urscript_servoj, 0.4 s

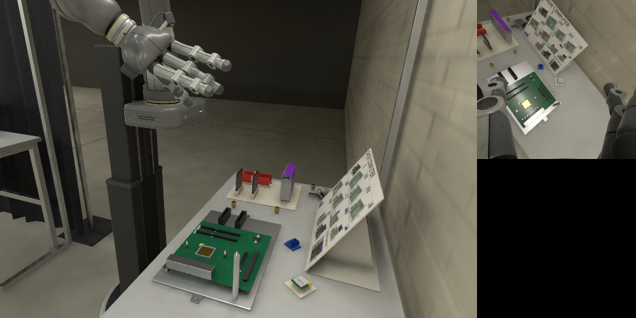R joints 64 17 -11 108 21 98 -91, 380 -360 480, 65 42 -63, 70 -65 29, 152, tips 0 -93 176, 30 125 157, 0 90 178, -30 125 157. Torso joints 955. Base. Camera 674 -950 566, -29 89 -34, 95 32 3
servoj([1.1229, 0.3047, -0.1888, 1.8819, 0.3748, 1.7099, -1.5872])
rq_move(0)
set_thumb([0.000, -0.093, 0.176])
set_index([0.030, 0.125, 0.157])
set_middle([0.000, 0.090, 0.178])
set_ring([-0.030, 0.125, 0.157])
set_torso([0.955])
set_base([0.000, 0.000, 0.0000])

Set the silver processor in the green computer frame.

servoj([1.0245, 0.3688, -0.1855, 1.8940, 0.4485, 1.5092, -1.4806])
rq_move(35)
set_thumb([0.000, -0.078, 0.176])
set_middle([0.000, 0.075, 0.178])
set_base([0.000, 0.000, 0.0005])
